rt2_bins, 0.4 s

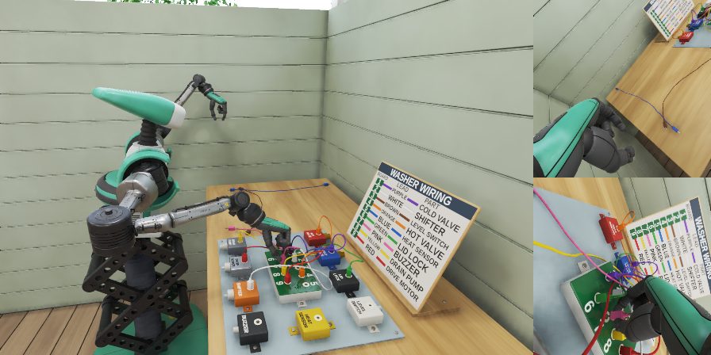R 412 -490 68, 9 -42 -90, 99 16 3, 0, tips 12 36 124, 21 57 126, 7 45 63, -10 43 56, -22 42 51. L 423 386 380, 0 -1 -100, -85 52 0, 16, tips 15 -25 124, 16 -68 125, 7 -43 74, -10 -40 65, -21 -39 60. Base. Camera 85 -1236 594, 33 89 -32, 94 -35 0

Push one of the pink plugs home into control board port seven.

0 127 128 124 128 127 128 255 128 128 128 129 127 127 128 128 128 128 128 128 128 128 128 128 128 128 128 128 128 214 128 128 128 128 128 128 128 128 128 128 128 128 128 128 128 128 128 128
